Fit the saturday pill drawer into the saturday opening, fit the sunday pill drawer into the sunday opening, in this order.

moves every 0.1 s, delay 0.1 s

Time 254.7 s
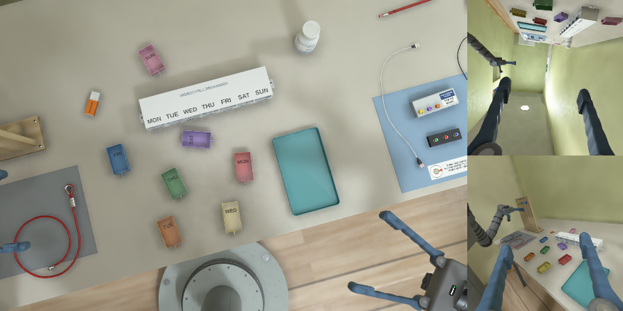C584 R559694229411507545545507589124e593742139 L400697246593516534466496594124e376737167

hold
R493505505499499498500
R482513513498498496500
R468521523497496492500
R458527531496495489500e507498527
R453530535495494487500e510496536
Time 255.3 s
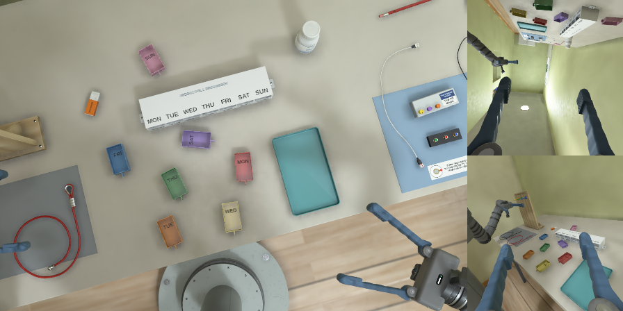C584 R552698233410512542543506590124e594742142 L400697246593516534466496594124e376737167

R450532537494494485490e510494543
R449532538494494484500e510491549
R449532538495493483485e508490554
R449532538495493483500e504488558
R449532538495493482485e499486562
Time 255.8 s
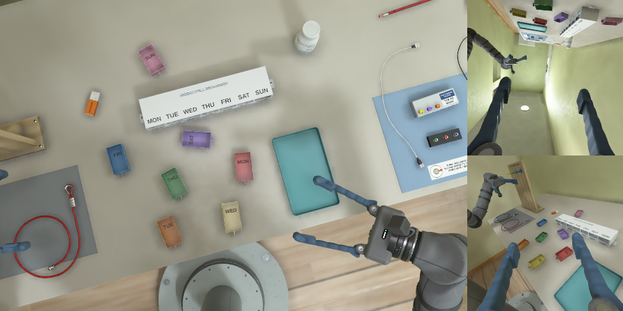C584 R532711248411533531535505594099e597739159 L400697246593516534466496594124e376737167

R449532538496493482500e494484564
R449532538496493481485e489483565
R450532538497493481500e484481566
R450532538497493481490e478479566
R450533538497493481500e473476564
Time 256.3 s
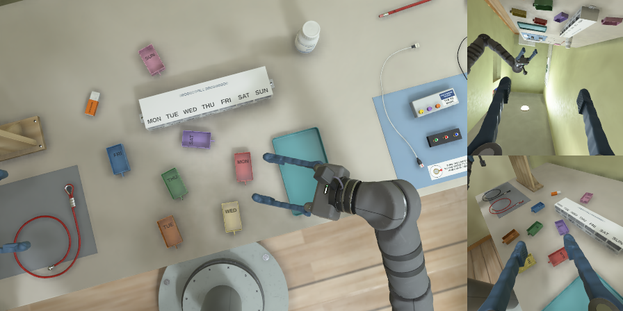C584 R512723263419555519526504597065e595733184 L400697246593516534466496594124e376737167

R450534538498492481500e467474563
R450535538498492480500e462473560
R451536537499492480500
R453537535499492480500
R456538533500493481500e458465548
